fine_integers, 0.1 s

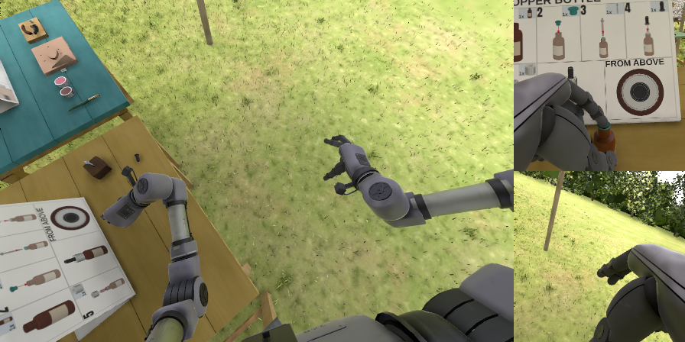R 401 -305 181, 38 17 -91, 88 -38 29, 96, tips 15 -12 123, 26 105 124, 5 106 125, -11 40 67, -27 38 60. L 465 400 82, 34 49 -80, 63 -75 -20, 16, tips 14 -25 125, 22 -69 126, 5 -43 74, -11 -40 66, -27 -37 59. Base. Camera 214 -15 749, 35 -10 -93, -28 -96 0
40119,-30465,18096,24719,17014,6422,9600,1498,-1229,12298,2592,10541,12444,500,10632,12533,-1131,4025,6659,-2705,3767,5952,46467,39992,8201,-25332,-8303,-7066,1622,1449,-2503,12454,2244,-6901,12550,500,-4349,7395,-1130,-3999,6590,-2702,-3746,5929,0,0,0

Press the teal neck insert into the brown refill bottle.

39987,-30547,18122,24725,17014,6406,9600,1499,-1201,12307,2591,10539,12445,500,10631,12533,-1127,4025,6648,-2698,3760,5992,46240,39912,7873,-25622,-8406,-6910,1455,1459,-2496,12456,2244,-6501,12550,500,-4355,7340,-1133,-4001,6534,-2705,-3747,5870,-1,0,0
